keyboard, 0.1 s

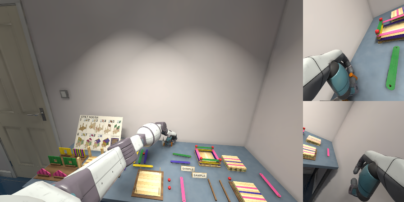R 686 542 119, 23 94 26, 63 -35 70, 6, tips 24 39 133, 26 78 135, 8 54 93. L 185 694 893, 4 100 3, -78 5 -62, 5, tips 24 -39 133, 27 -74 135, 9 -54 93. Base. Camera 713, 0 30 96, 100 0 0

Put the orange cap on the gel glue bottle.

L> x4 thumb 0 -2 0 index 0 2 0
